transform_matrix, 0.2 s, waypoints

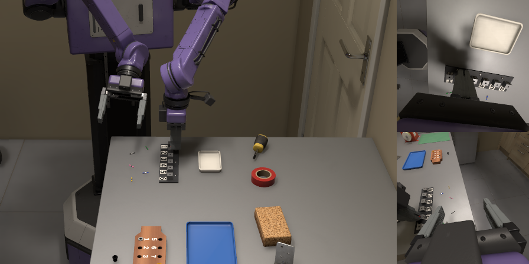R 539 -52 88, 79 -27 -55, -25 -96 11, 94. L 598 90 32, 0 -2 -100, 98 -18 0, 2. Camera 2076 -171 1005, -83 18 -53, 20 98 2
right matrix: 0.556 -0.254 0.791 0.539 -0.051 -0.961 -0.272 -0.052 0.829 0.111 -0.548 0.088; gripper: 0.094
left matrix: 0.176 0.984 0.000 0.598 0.984 -0.176 -0.019 0.090 -0.019 0.003 -1.000 0.032; gripper: 0.002

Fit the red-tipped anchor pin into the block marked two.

right matrix: 0.556 -0.253 0.791 0.539 -0.051 -0.961 -0.272 -0.052 0.829 0.111 -0.548 0.088
left matrix: 0.181 0.983 0.001 0.597 0.983 -0.181 -0.010 0.088 -0.010 0.003 -1.000 0.029; gripper: 0.004
